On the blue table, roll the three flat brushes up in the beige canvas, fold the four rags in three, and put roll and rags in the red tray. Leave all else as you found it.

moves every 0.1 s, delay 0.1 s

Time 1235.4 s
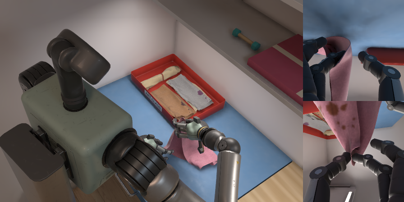C547 R539778485461550577411500455000t500487646i523538647m500505642r477538647e558753356 L517818483566564539449500586017t500517645i523446647m500482646r477446647e396777480

hold
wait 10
Lm500495500
hold
Lm500495500
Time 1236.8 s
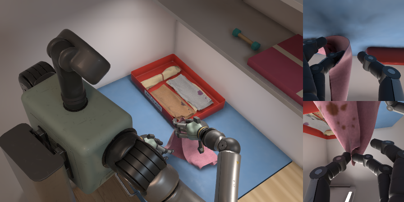C547 R539778485461550577411500455000t500487646i523538647m500505642r477538647e558753356 L517817483566564539449500586020t500516645i523446647m500479646r477446647e396777480

Lm500494500
Lm500494500
Lm500494500
Lm500494500
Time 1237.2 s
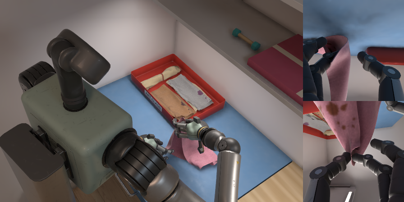C547 R539778485461550577411500455000t500487646i523538647m500505642r477538647e558753356 L517817483566564539449500586026t500516645i523446647m500472647r477446647e396777480

Lm500495500
hold
hold
Lt500492499i500508500m500506500r500507500
Li500509500m500506500r500509500
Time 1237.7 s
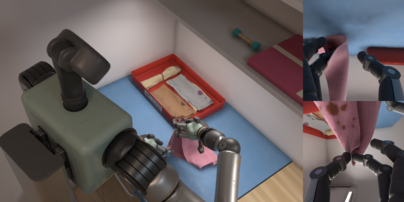C547 R539778485461550577411500455000t500487646i523538647m500505642r477538647e558753356 L517817483566564539449500586031t500516645i523446647m500468647r477446647e396777480

Li500509500m500509498r500509500
Lt500496500i500509500m500509498r500509500
Li500509500m500509498r500509500
Li500509500m500509498r500509500
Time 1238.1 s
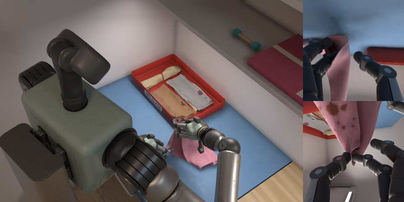C547 R539778485461550577411500455000t500487646i523538647m500505642r477538647e558753356 L517817483566564539449500586013t500509644i523458647m500478645r477457647e396777480

Li500508500m500509497r500508500
Li500507500m500508497r500507500
Li500506500m500508497r500507500
Lm500508497
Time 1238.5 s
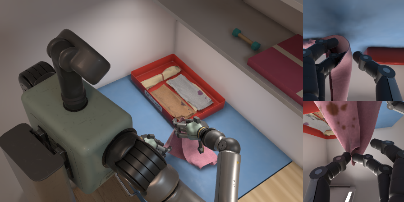C547 R539778485461550577411500455000t500487646i523538647m500505642r477538647e558753356 L517817483566564539449500586002t500508644i523467647m500488642r477467647e396777480

Lm500508496
Lm500508496
Lm500508496
hold
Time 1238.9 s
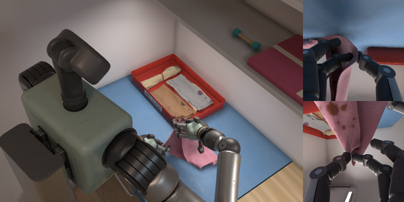C547 R539778485461550577411500455000t500487646i523538647m500505642r477538647e558753356 L517817483566564539449500586000t500509645i523470647m500493640r477470647e396777480

Lm500508496
hold
hold
hold
L499498500500501500500m500507496
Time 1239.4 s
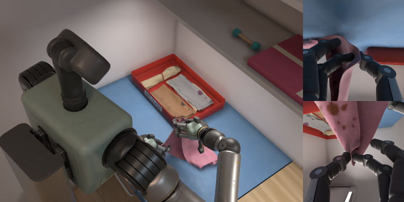C547 R539778485461550577411500455000t500487646i523538647m500505642r477538647e558753356 L517817483566564539449500586000t500510645i523470647m500495640r477470647e396777480

R499496499500500498500 L498495502501503500500
R500492498501500497500 L497490504503505501500
R500488498502500495500 L496485506505507502500
R501486497502500494500 L495481508507510502500m500507496e494490523
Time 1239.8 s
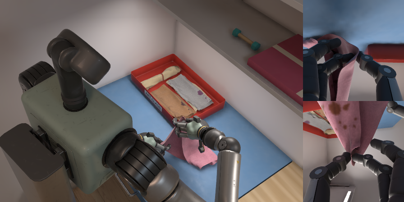C547 R540775485463550578411504455000t500487646i523538647m500505642r477538647e559752355 L516814485567564537455495589000t500510645i523470647m500495639r477470647e394776484

R502484497502500493500 L496480510508511502500
R502485498502500493500 L496480510507511502500
R501485498503500493500 L496480510507511502500
R501485497503500493500 L496480509508511502500
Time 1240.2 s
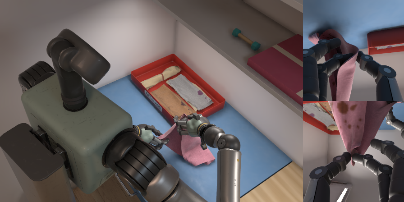C547 R541769484468551580412515456000t500487646i523538647m500505642r477538647e561749353 L515805489571562533471483594000t500510645i523470647m500495639r477470647e390770495

R501486497503499494500 L497479509508510502500
R502486498503499493500 L498479510508510502500
R503486499502500493500 L498480510508509502500
R503486499502500493500 L498480510509508502500
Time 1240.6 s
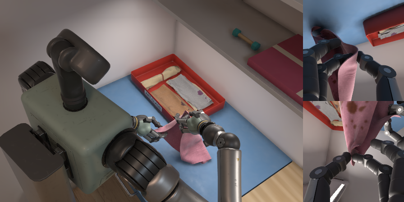C547 R543763483473550582414526456000t500487646i523538647m500505642r477538647e562747352 L514796493574561530486471595000t500510645i523470647m500495639r477470647e387765503

R503487499503500493500 L498480510510507502500
R503487499503500493500 L499480510509507502500
R503488499502499493500 L500480510509507502500
R503487500502499493500 L500480511509507502500
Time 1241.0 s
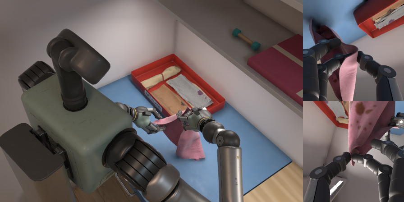C547 R545757483478550584418536457000t500487646i523538647m500505642r477538647e564745351 L514788498575559531497457590000t500510645i523470647m500495639r477470647e386759510

R504488501503500493500 L500480511509508502500
R504488500503500493500m500492496 L501480511509508502500
R503488500503500493500 L501480510509507502500
R502488500503500493500 L501480510509507501500
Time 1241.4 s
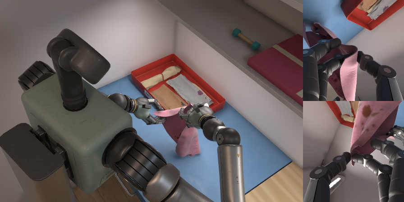C547 R547752483483548586422547458000t500487646i523538647m500505642r477538647e565743351 L515779503576557530509445583000t500511645i523470647m500495639r477470647e385753516

R502490500503500493500 L501480509509507502500
R502490501503500493500 L502481509509506502500
R502490501502500493500 L503480509509505502500
R501490500502499493500 L504480509509504502500
